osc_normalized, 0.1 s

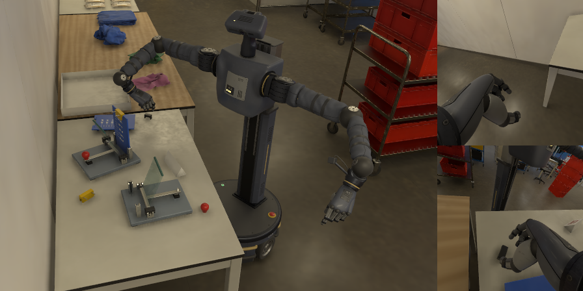R 293 -451 869, -29 -12 -95, -38 93 0, 30, tips 15 16 124, 15 78 126, 6 44 74, -10 40 66, -22 39 60. L 432 695 943, 9 -30 -95, -94 -33 1, 30, tips 15 -16 124, 15 -77 126, 7 -44 74, -10 -40 66, -22 -39 60. Base. Camera 1550 1099 1986, -64 -53 -56, -66 75 5

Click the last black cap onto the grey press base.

[0.002, -0.004, -0.035, 0.000, 0.000, 0.008, 0.37, 0.000, 0.000, 0.000, 0.000, 0.000, 0.000, 0.000, 0.000, 0.000, 0.000, 0.000, 0.000, 0.000, 0.000, 0.000, 0.000, 0.000, 0.000, 0.000, 0.000, 0.000, 0.38, 0.000, 0.000, 0.000, 0.000, 0.000, 0.000, 0.000, 0.000, 0.000, 0.000, 0.000, 0.000, 0.000, 0.000, 0.000, 0.000, 0.000, 0.000]
